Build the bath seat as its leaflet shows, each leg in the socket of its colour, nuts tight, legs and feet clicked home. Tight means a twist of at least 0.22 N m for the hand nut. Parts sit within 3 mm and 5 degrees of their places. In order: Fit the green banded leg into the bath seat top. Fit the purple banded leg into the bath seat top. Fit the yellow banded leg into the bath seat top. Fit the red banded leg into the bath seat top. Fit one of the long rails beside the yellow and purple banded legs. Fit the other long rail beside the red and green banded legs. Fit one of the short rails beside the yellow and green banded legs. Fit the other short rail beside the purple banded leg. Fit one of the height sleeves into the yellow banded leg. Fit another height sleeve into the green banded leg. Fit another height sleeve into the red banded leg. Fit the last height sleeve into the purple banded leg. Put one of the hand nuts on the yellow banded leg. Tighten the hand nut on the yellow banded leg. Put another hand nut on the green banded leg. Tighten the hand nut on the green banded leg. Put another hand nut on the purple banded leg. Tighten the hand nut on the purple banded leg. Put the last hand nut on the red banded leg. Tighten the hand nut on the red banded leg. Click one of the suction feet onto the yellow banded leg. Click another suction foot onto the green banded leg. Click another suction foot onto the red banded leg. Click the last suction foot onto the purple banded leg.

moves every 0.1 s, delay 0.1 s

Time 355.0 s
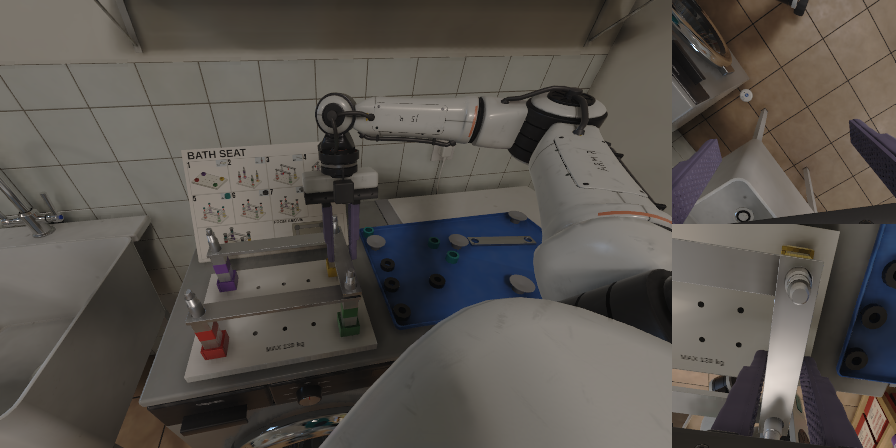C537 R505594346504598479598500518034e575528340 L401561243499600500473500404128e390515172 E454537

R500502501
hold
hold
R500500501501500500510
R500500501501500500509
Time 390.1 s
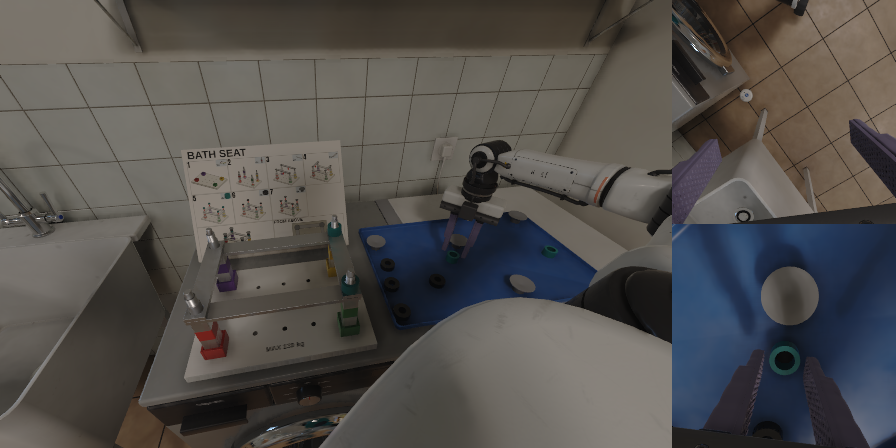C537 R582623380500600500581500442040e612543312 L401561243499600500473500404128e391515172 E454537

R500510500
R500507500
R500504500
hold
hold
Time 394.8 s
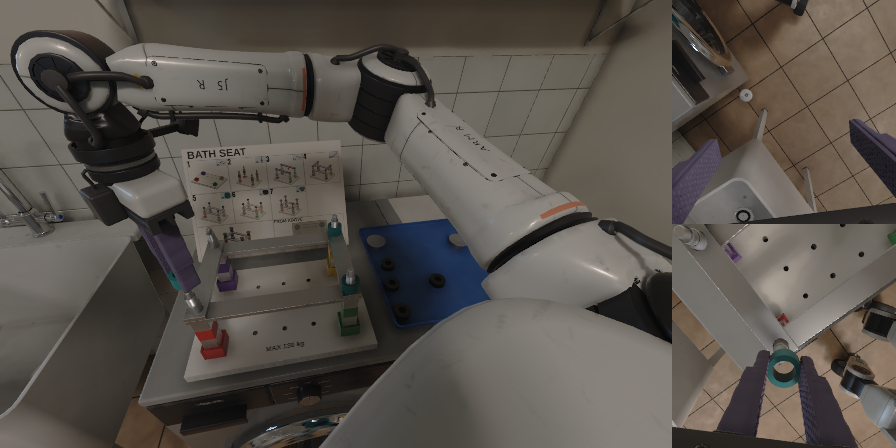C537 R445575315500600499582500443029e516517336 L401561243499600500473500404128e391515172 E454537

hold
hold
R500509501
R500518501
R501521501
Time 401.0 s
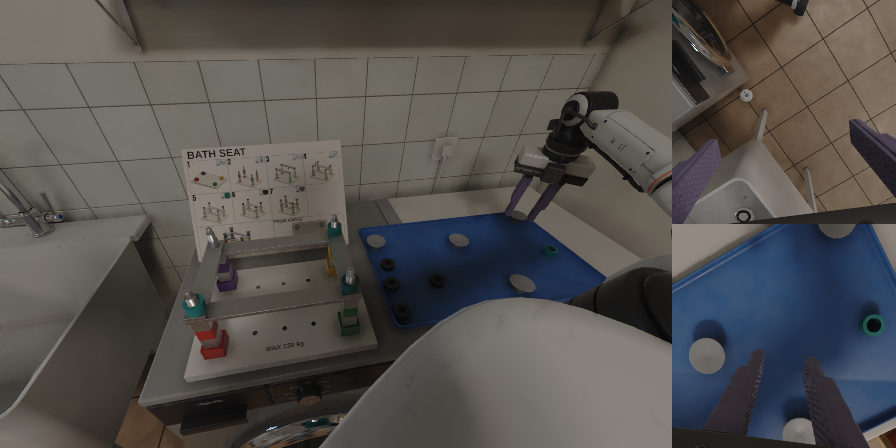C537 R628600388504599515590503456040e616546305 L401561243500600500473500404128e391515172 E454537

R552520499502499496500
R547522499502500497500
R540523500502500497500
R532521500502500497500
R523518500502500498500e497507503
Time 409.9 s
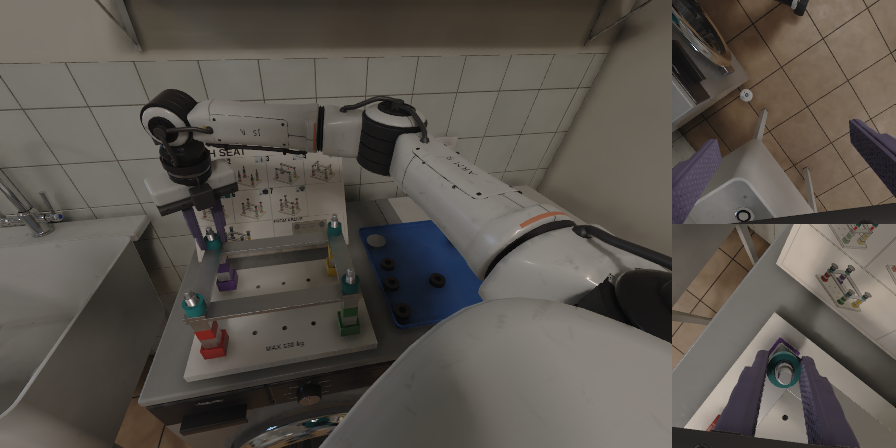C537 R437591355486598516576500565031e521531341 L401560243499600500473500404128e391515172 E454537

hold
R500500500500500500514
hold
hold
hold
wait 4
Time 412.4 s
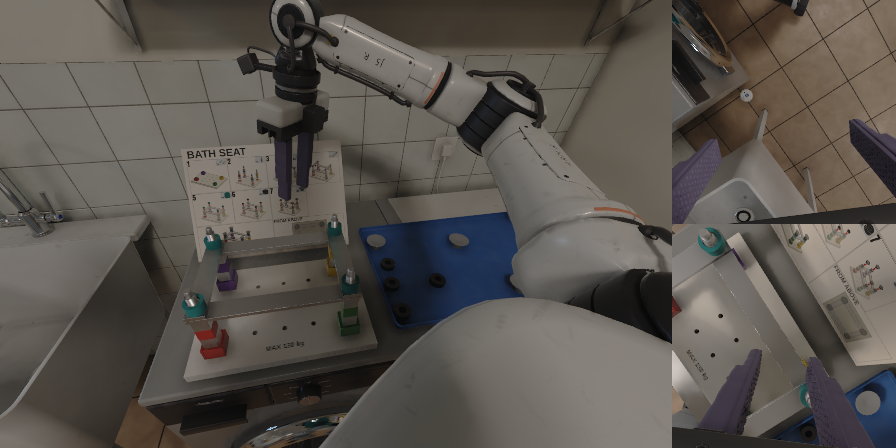C537 R487565364488599506546500589045e565527343 L401560243500600500473500404128e391515172 E454537

R550515509499487496500
R549519509499487497500
R548523509499487497500
R545527508499487496500
R542531508499488496500
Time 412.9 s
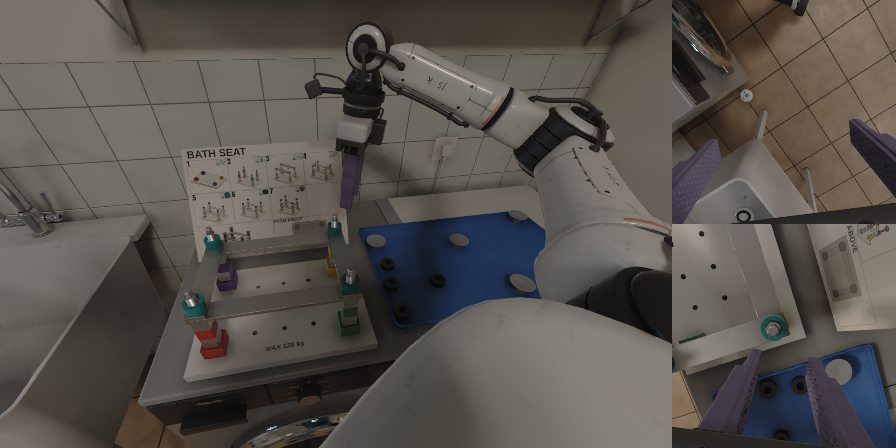C537 R514576369493600502523500597045e584534337 L401560243500600500473500404128e391515172 E454537

R538535507500489497500
R535539506500489497500
R529543506500490497500
R523545505500491498500
R516543503500492498500
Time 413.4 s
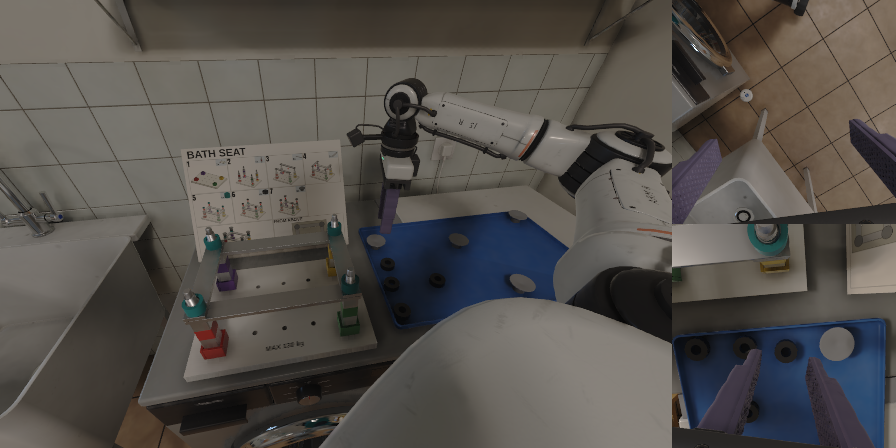C537 R533597373498600500502500600045e596538330 L401560243500600500473500404128e391515172 E454537

R510538502500494499500
R505531501500496499500
R502523500
R500512500501499500500
hold
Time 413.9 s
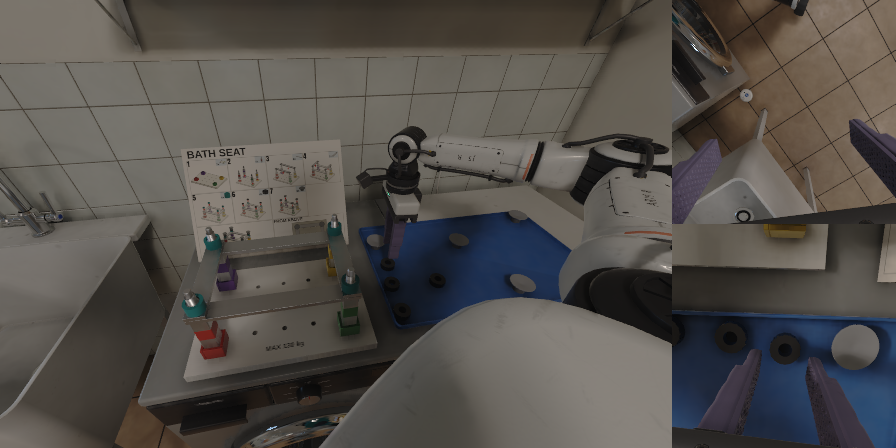C537 R537614373500600499493501600045e597540329 L401560243500600500473500404128e391515172 E454537

R500500500
hold
R500502500
R500511500
R500520500
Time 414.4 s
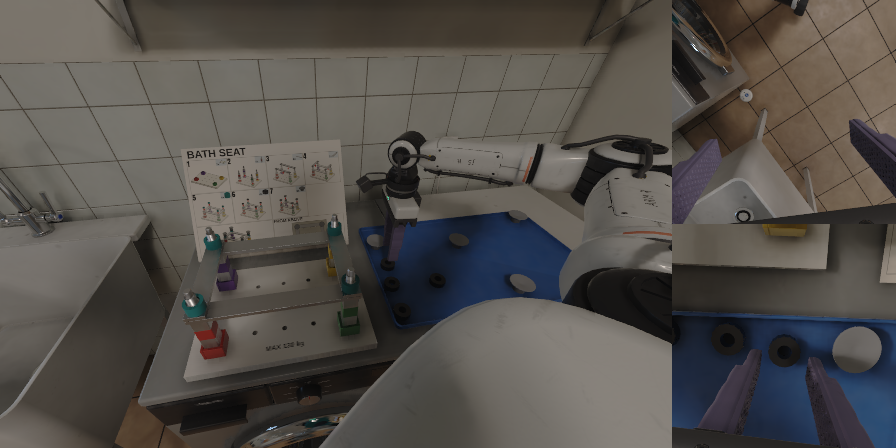C537 R537618374500600500493500600045e597540329 L401560243499600500473500404128e391515172 E454537

R500523500
R500521500
R500515500
R500510500
R500506500
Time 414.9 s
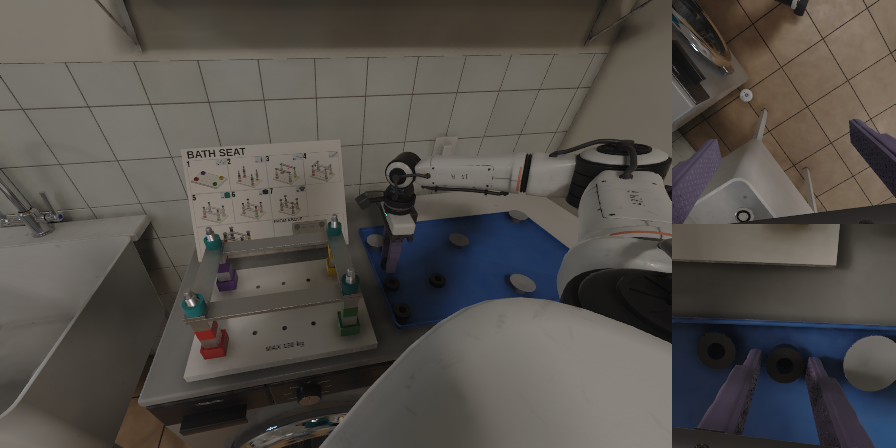C537 R537627373500600500493500600045e595541330 L401560243499600500473500404128e391515172 E454537

R500504501
R500502501
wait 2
R500500500500500500460
R500500500500500500460
R500500500500500500460
hold
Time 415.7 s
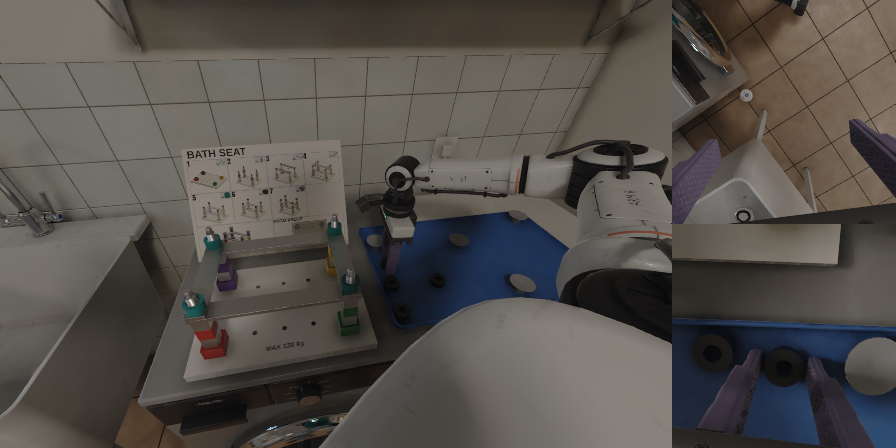C537 R537627374500600500493500600045e595541330 L401560243499600500473500404128e391515172 E454537

R500500500500500500460
R500500500500500500490
R500498500500500500490
R500486500500500500490
R498473500500499500500
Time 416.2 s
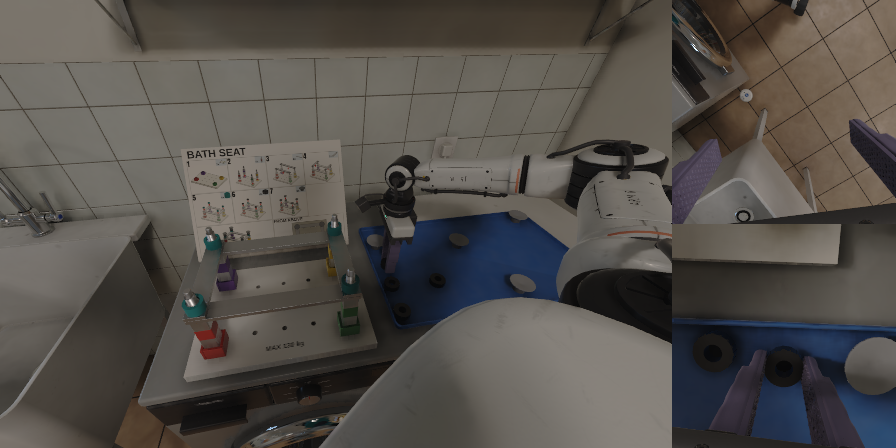C537 R537623374500600500493500600035e596541330 L401560243499600500473500404128e391515172 E454537

R492462499499496500500
R484455499498491501500
R477452499498487501500e487494510
R473453498499485501500e482491512 Le500499499
R470456497499483501500
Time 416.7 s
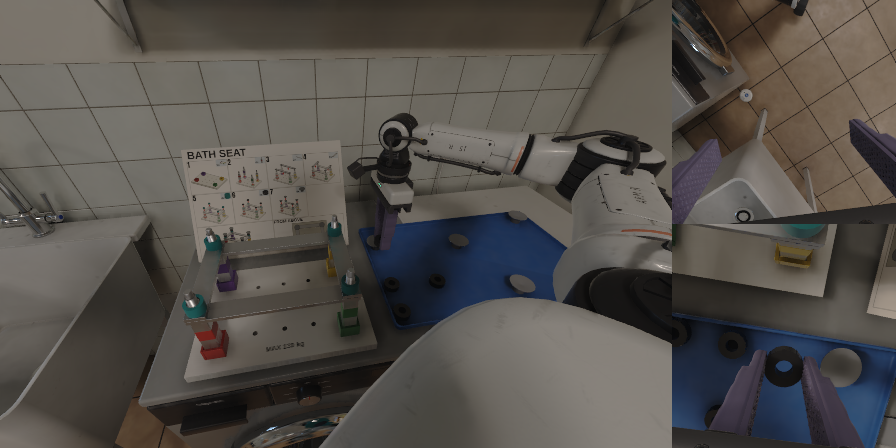C537 R526599373498600498472501596035e591538333 L401561243499600500473500404128e391515172 E454537

R469457495500481501500
R469460493500481500500
R469462492501482499500
R469467491501484499490
R470474490501486499490
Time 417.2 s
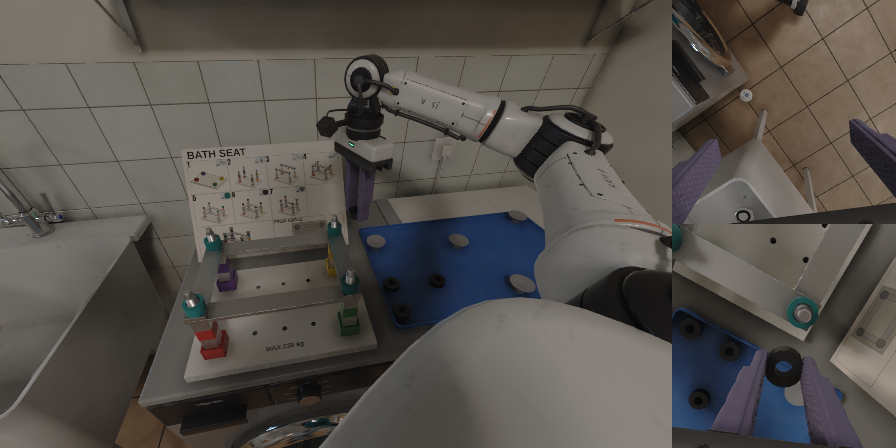C537 R510580369499600499444501583034e577533340 L401561243499600500473500404128e391515172 E454537

R473484491501490499490
R478493494501494499500
R488498497e491494502
R497500499500499501500
R500500500
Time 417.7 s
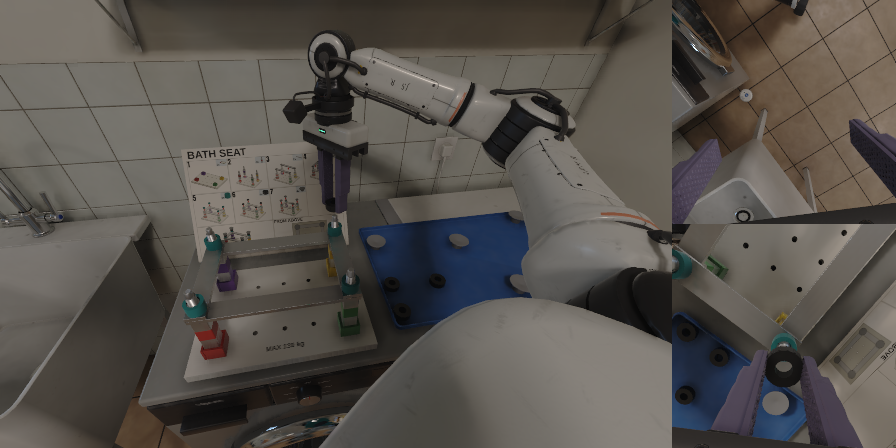C537 R501575366500600500435500576034e569529343 L401561243499600500473500404128e391515172 E454537

hold
hold
hold
hold
R500509499
R500517499
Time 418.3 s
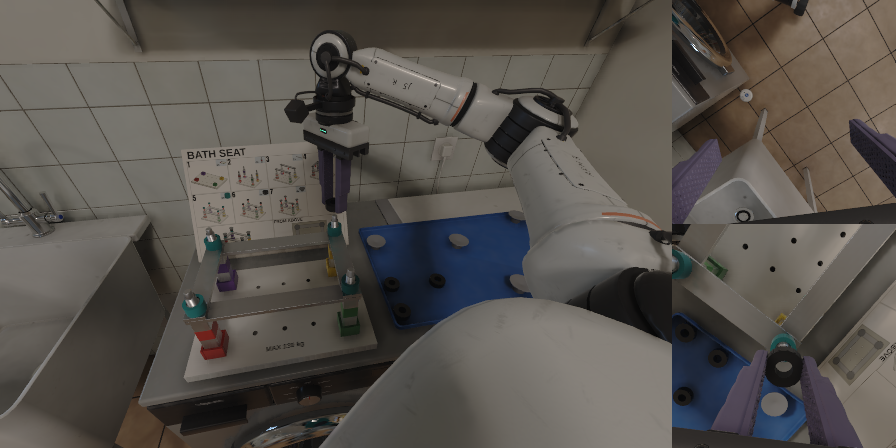C537 R501576366500600500435500576034e569530343 L401561243499600500473500404128e391515172 E454537

R501517500
R501513500
R500510500
R500509500
R500507500
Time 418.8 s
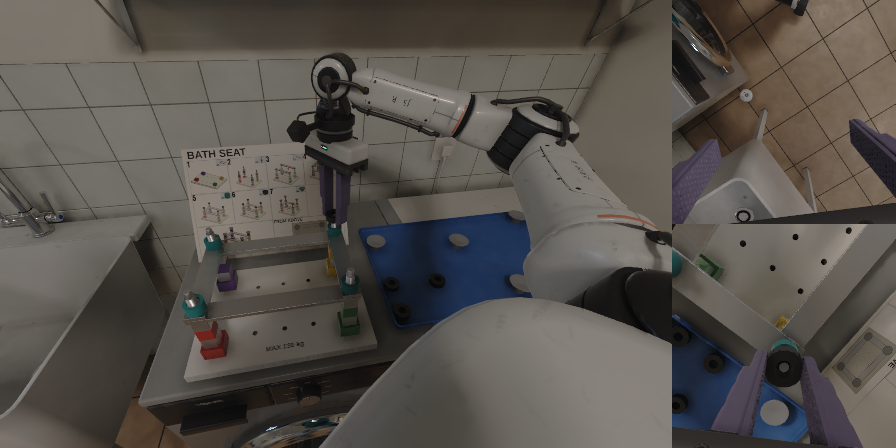C537 R501584366500600500435500576034e571532342 L401561243500600500473500404128e391515172 E454537

R500505500500504500500
R500503500500522500500
R499501500500541500500
R500501500500550500500
R500501500500551500500
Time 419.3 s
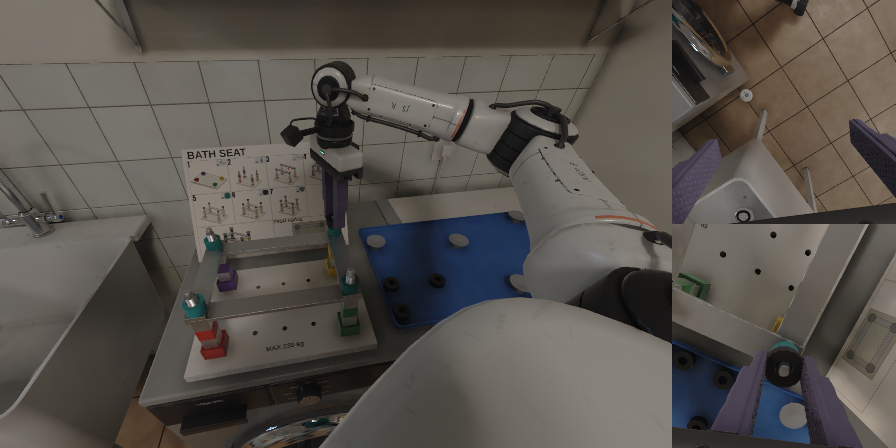C537 R501585366500600500472500596034e571533342 L401561243499600500473500404128e391515172 E454537

R500501500500552500500e499496500
R500501500500552500500
R500501500500552500500
R500501500500552500500
R500501500500552500500
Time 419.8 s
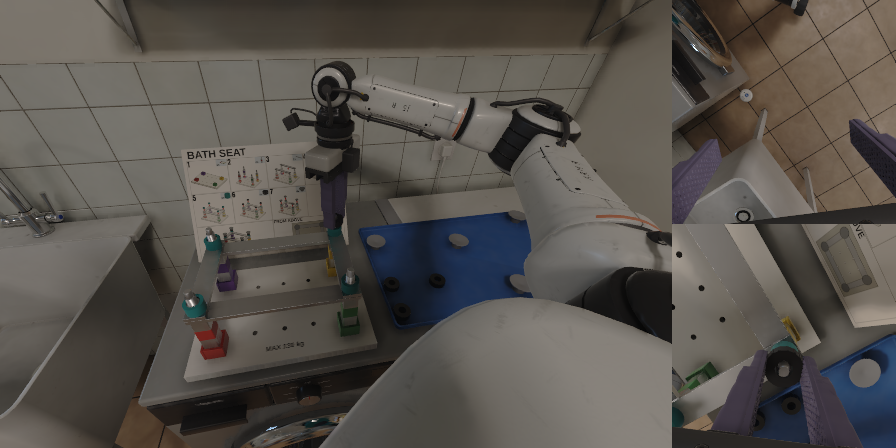C537 R501585366500600500564500577034e571532342 L401561243499600500473500404128e391515172 E454537

R500501501500552500500
R500501500499552500500
R500501500500551500500e499496500
R500501500500551500500
R500501500499552500500
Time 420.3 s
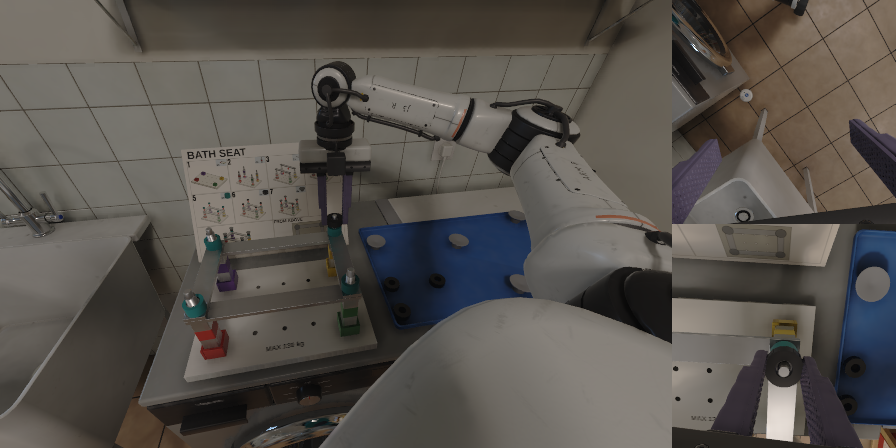C537 R501585366500600501600500490034e571532342 L401561243499600500473500404128e391515172 E454537

R500501500499552500500
R500501500500552500500
R500501500500552500500
R500501500499552500500
R500501500499552500500e499497500
